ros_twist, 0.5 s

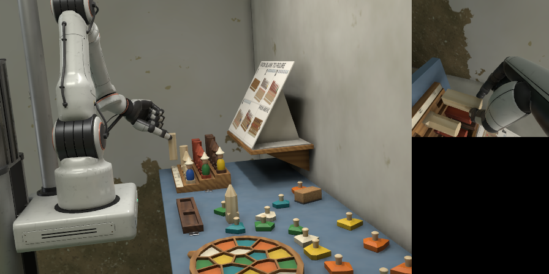R 303 529 149, 82 -1 -57, 1 100 -1, 11, tips 23 45 176, 22 89 177, 10 64 89, -14 61 80, -31 59 72. Base. Camera 248 -1261 433, 11 98 -17, 99 -12 -8

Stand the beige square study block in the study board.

twist: {linear: {x: 0.076, y: 0.002, z: -0.025}, angular: {x: 0.00, y: 0.00, z: 0.00}}
gripper: {position: 0.000}
thumb: {thumb_x: 0.000, thumb_y: 0.000, thumb_z: 0.000}
index: {index_x: 0.000, index_y: 0.000, index_z: 0.000}
middle: {middle_x: 0.000, middle_y: 0.000, middle_z: 0.000}
ring: {ring_x: 0.000, ring_y: 0.000, ring_z: 0.000}
little: {little_x: 0.000, little_y: 0.000, little_z: 0.000}
cmd_vel: {linear: {x: 0.000, y: 0.000}, angular: {z: 0.000}}
